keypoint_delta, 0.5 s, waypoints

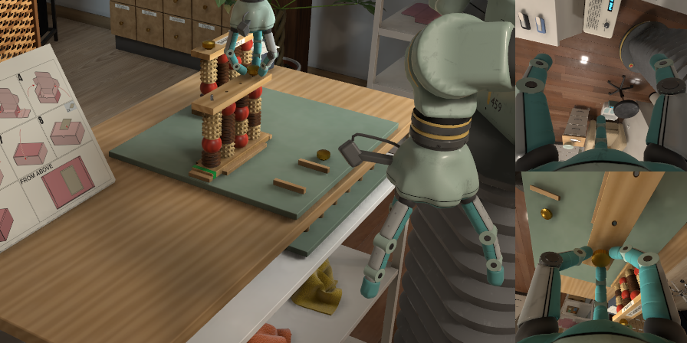R 12 632 1625, 5 100 1, -75 3 66, 29, tips 0 -23 146, 19 11 145, -20 11 146. L 199 516 759, 0 100 0, -19 0 98, 142, tips 0 82 147, 71 -41 147, -71 -41 147. Base. Camera 826, 2 48 88, 100 -3 0

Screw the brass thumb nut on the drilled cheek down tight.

R506500503494502489482499500t500496501i504502502m497502501 L500500500 B500500500
